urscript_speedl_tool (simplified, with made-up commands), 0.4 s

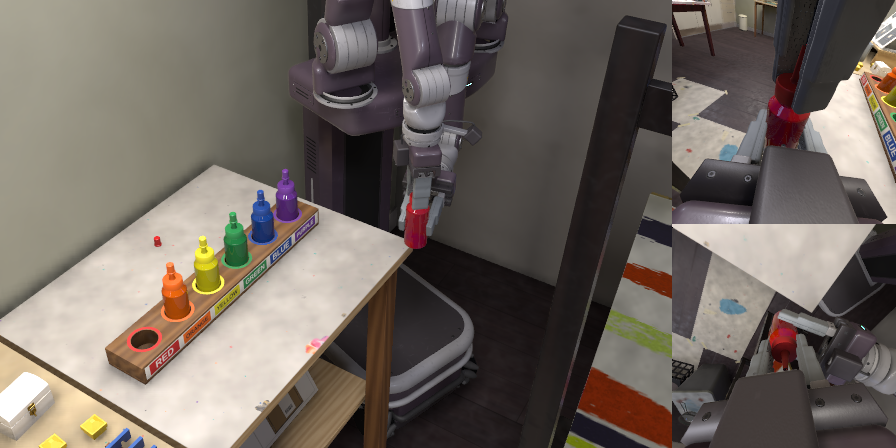R 147 831 1144, 0 100 1, -15 -1 99, 32. L 149 895 1142, -31 26 -91, -95 0 32, 41. Base. Camera 997, 0 62 79, 100 0 0

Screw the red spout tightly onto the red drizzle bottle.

right: speedl(in_tool([-0.002, 0.006, 0.001, 0.01, 0.01, 1.36]), a=5)
right: rq_move(195)
left: speedl(in_tool([0.000, 0.000, 0.000, 0.00, 0.00, 0.00]), a=5)
left: rq_move(164)
set_base([0.000, 0.000, 0.000])
